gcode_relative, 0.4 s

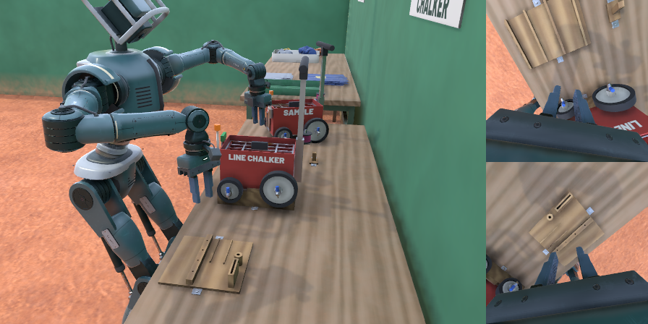R 426 -330 954, 9 -5 -99, -42 -91 1, 36. L 420 352 960, 4 7 -100, 87 -50 1, 26. Base. Camera 786 -1250 1459, -24 89 -38, 97 26 0

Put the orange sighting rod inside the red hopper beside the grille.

T1 G91 G1 X-0.3 Y-4.2 Z-3.1 A-0.1 B-0.4 C0.0 S36.4
